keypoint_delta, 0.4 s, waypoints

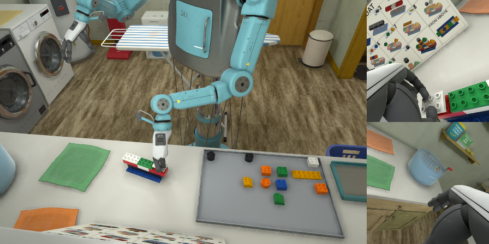R -458 512 993, 0 100 0, -73 0 -69, 96, tips 15 -12 123, 21 106 124, 4 106 125. L -111 730 565, 0 100 0, -2 0 100, 9, tips 17 -30 107, 18 -63 108, 7 -45 63. Base. Camera 794, -3 68 73, 100 5 0

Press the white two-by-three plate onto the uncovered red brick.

R500500500 L496509503507500487508499505t501496498i501506497m500500500 B500500500
